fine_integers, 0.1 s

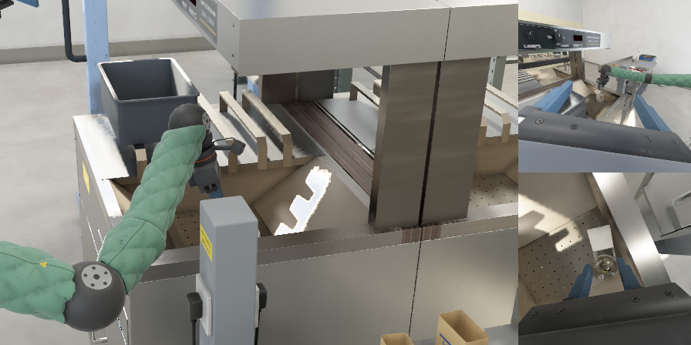R 912 -6 266, 31 -13 -94, -24 -97 5, 44. L 536 490 600, 58 -81 -7, -81 -56 -17, 110. Camera 443 -1615 1149, 29 85 -43, 95 -31 3
91222,-585,26598,29880,-3512,5014,4439,53626,49021,59963,16768,-10532,17056,11000

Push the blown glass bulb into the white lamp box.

91387,-624,25445,29860,-3574,5005,4199,53624,49019,59965,16764,-10546,17063,11000
